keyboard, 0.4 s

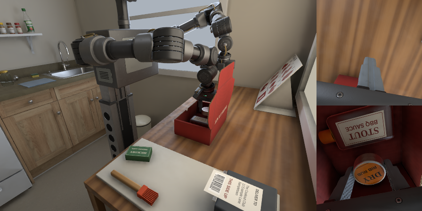R 235 378 735, 12 98 17, -81 0 58, 55. L 351 269 882, 6 99 8, 81 0 -58, 0. Base. Camera 431, -2 42 91, 100 5 0

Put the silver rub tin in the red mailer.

R> d1 f22 x3
